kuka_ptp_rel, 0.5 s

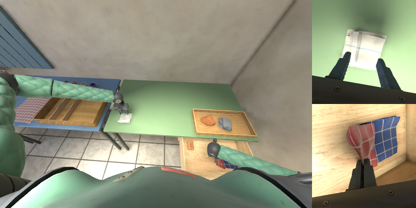R joints -11 63 -46 115 16 -84 60, 320 -499 732, -3 -48 -88, -5 -87 48, 3. L joints 82 50 -124 108 70 -54 64, 638 285 881, 0 0 -100, -4 -100 0, 54. Torso joints 914. Base. Head 0 52. Camera 135 -1 1665, 61 0 -79, 0 -100 0

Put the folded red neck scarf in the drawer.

R: PTP_REL {A1 1.80, A2 -5.23, A3 -2.05, A4 -2.91, A5 -4.28, A6 -4.35, A7 -0.23}
R: GRIP(0.0)
